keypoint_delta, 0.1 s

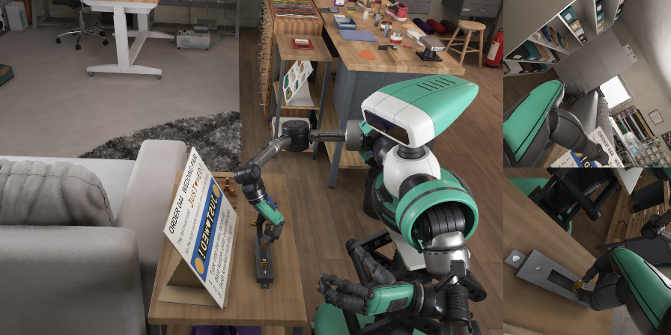R 97 959 1084, -19 94 -29, 98 16 -13, 2, tips 15 35 125, 16 60 126, 6 44 69, -10 41 61, -21 40 56. L 220 653 675, -71 -11 69, 70 -1 72, 96, tips 15 12 123, 21 -106 124, 4 -106 125, -13 -107 122, -28 -104 102. Base. Camera 1029, 3 54 84, 100 -6 0

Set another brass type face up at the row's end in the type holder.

R503506481511499489502498495t501505499i501496499m500500500r499499500l500500500 L500499500501500501501500501
